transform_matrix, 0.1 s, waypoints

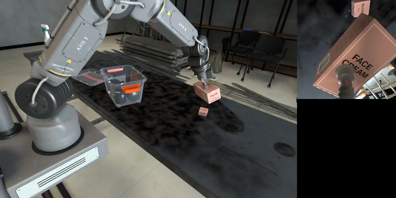R 602 -214 193, 39 -16 -90, 82 51 27, 0. Base. Camera -54 -548 518, 61 63 -48, 73 -69 2
matrix: -0.416 0.819 0.395 0.602 0.846 0.508 -0.161 -0.214 -0.332 0.267 -0.905 0.193; gripper: 0.000
base: 0.000 0.000 0.000

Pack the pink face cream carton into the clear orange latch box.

matrix: -0.669 0.624 0.403 0.587 0.651 0.754 -0.088 -0.120 -0.359 0.204 -0.911 0.217
base: 0.000 -0.001 0.000
